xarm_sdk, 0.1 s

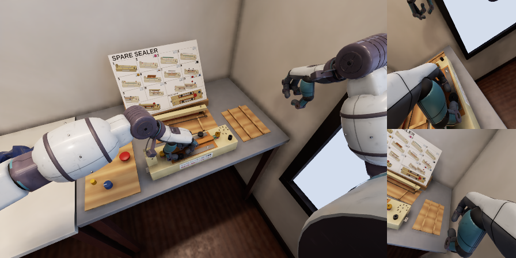R 470 -558 1081, 1 -1 -100, 97 -25 1, 10, tips 24 37 133, 26 80 136, 9 55 92. L 541 -152 887, 0 -1 -100, -2 100 -1, 17, tips 28 -30 135, 26 -82 136, 9 -54 92. Base. Head -24 48. Camera 152 -32 1497, 61 -27 -75, -41 -91 0
right.set_servo_cartesian([470.2, -557.6, 1081.1, 179.6, 0.4, 75.5])
right.set_gripper_position(72)
right.move_thumb(24.3, 36.9, 133.4)
right.move_index(26.0, 80.2, 135.8)
right.move_middle(8.9, 54.7, 92.4)
left.set_servo_cartesian([541.1, -152.3, 887.0, -179.7, 0.2, -179.0])
left.set_gripper_position(123)
left.move_thumb(27.9, -30.4, 135.2)
left.move_index(25.6, -82.1, 135.5)
left.move_middle(8.9, -53.9, 92.4)
base.move(0.0, 0.0, 0.0)
head.move(-24.0, 48.4)

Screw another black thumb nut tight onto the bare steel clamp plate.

right.set_servo_cartesian([471.4, -557.6, 1080.3, 179.6, 0.4, 75.5])
right.move_thumb(24.3, 37.0, 133.4)
right.move_index(25.9, 80.2, 135.7)
right.move_middle(8.9, 54.7, 92.5)
left.set_servo_cartesian([532.4, -145.2, 886.0, -179.7, 0.0, -169.3])
left.set_gripper_position(93)
left.move_thumb(22.7, -35.3, 132.8)
left.move_index(26.2, -82.0, 134.7)
left.move_middle(8.9, -53.9, 91.7)
